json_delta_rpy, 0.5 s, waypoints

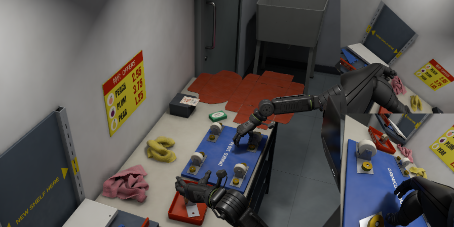R 357 -446 62, 4 1 -100, 94 33 4, 43, tips 13 12 104, 20 68 105, 5 67 105, -8 34 55, -18 33 50. L 576 124 383, 6 -97 -22, -97 -11 22, 81, tips 13 10 103, 18 -89 104, 3 -89 105, -11 -90 102, -24 -88 86. Base. Camera 552 1045 1249, 8 -82 -56, -100 -7 -4

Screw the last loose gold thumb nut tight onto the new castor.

{"right": {"position": {"x": -42.1, "y": -4.6, "z": -17.3}, "rotation": {"roll": -0.6, "pitch": 2.5, "yaw": 22.5}, "thumb": {"thumb_x": 0.1, "thumb_y": -0.3, "thumb_z": 0.0}, "middle": {"middle_x": 0.0, "middle_y": 0.1, "middle_z": 0.0}, "ring": {"ring_x": 0.0, "ring_y": 0.1, "ring_z": -0.1}, "little": {"little_x": 0.2, "little_y": 0.0, "little_z": 0.1}}, "left": {"position": {"x": -0.9, "y": -0.3, "z": 0.5}}, "base": {"forward": 0.0, "left": -0.1, "turn_left": 0.0}}
